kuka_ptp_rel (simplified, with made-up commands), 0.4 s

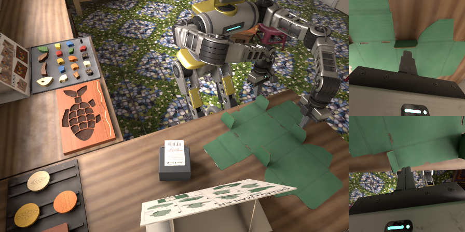R joints 110 12 -110 115 95 -67 96, 343 13 104, 12 4 -99, 7 -100 -3, 0. L joints 91 11 -95 55 -87 84 -56, 574 65 100, 4 -3 -100, 98 -19 5, 0. Torso joints 283. Base. Camera 853 -690 867, -57 30 -77, 46 89 0

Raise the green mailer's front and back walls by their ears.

R: PTP_REL {A1 1.03, A2 -9.56, A3 1.20, A4 0.87, A5 -1.57, A6 -0.85, A7 10.77}
R: GRIP(5.0)
L: PTP_REL {A1 0.02, A2 -1.74, A3 -0.18, A4 -4.03, A5 1.33, A6 2.65, A7 10.60}
